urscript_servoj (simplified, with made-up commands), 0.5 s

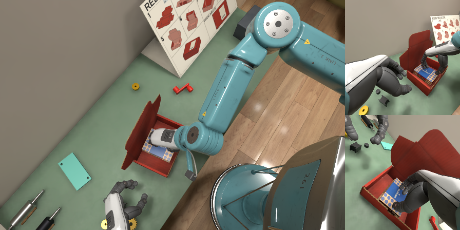R joints 112 12 -113 103 58 -69 99, 524 1 61, -4 0 -100, 100 6 -4, 37, tips 15 20 124, 21 76 126, 4 68 126. L joints 57 50 -40 105 85 -60 29, 532 155 117, -22 -57 -79, -94 35 0, 27, tips 15 -26 124, 21 -68 125, 4 -68 125. Torso joints 222. Base. Camera 447 112 770, 13 -29 -95, -91 -42 0
right: servoj([1.9571, 0.2096, -1.9719, 1.8014, 1.0151, -1.1997, 1.7309])
right: rq_move(157)
right: set_thumb([0.015, 0.020, 0.124])
right: set_index([0.021, 0.076, 0.126])
right: set_middle([0.004, 0.068, 0.126])
left: servoj([0.9906, 0.8787, -0.6968, 1.8314, 1.4795, -1.0551, 0.5018])
left: rq_move(182)
left: set_thumb([0.015, -0.026, 0.124])
left: set_index([0.021, -0.068, 0.125])
left: set_middle([0.004, -0.068, 0.125])
set_torso([0.222])
set_base([0.000, 0.000, 0.0000])

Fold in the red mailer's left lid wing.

right: servoj([1.9464, 0.1819, -1.9890, 1.7630, 1.0176, -1.2134, 1.7816])
right: rq_move(206)
right: set_thumb([0.015, 0.028, 0.125])
right: set_index([0.021, 0.064, 0.126])
right: set_middle([0.004, 0.056, 0.126])
left: servoj([1.1060, 0.5706, -0.6495, 1.2788, 1.6318, -1.0090, 0.3234])
left: rq_move(181)
left: set_thumb([0.016, -0.025, 0.124])
left: set_middle([0.004, -0.069, 0.125])
